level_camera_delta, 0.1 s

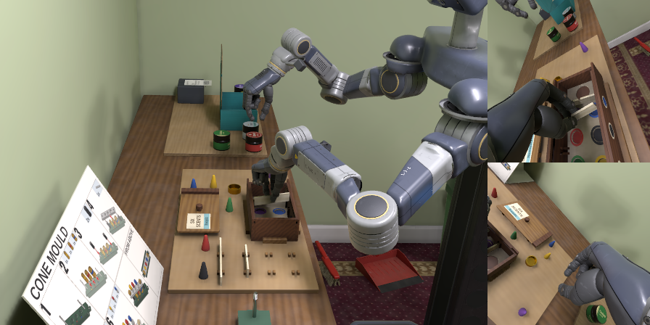R 59 538 1479, 0 100 0, -95 0 -31, 6, tips 15 32 125, 16 61 125, 6 43 75, -10 40 66, -21 39 60. L 100 672 1247, -2 100 4, 36 4 -93, 0, tips 15 -40 124, 24 -54 125, 7 -54 125, -10 -42 56, -22 -42 51. Base. Camera 755, 2 42 91, 100 -4 0

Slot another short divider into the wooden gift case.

R500500500500500500501t500500500i500500500m500500500r500500500l500500500 L499504499500516500500t501490496i498505498m500505498r500500501l501500500 B500500500
